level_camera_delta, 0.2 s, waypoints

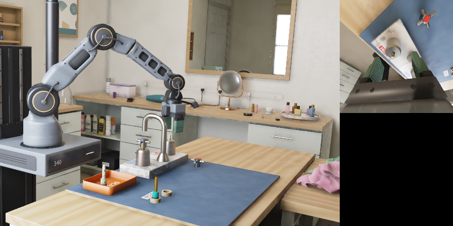R 27 316 1645, 1 100 0, 59 -1 -81, 68. Base. Camera 470, 1 15 99, 100 -5 0

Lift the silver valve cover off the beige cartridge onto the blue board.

R489531505500506501500 B500500500
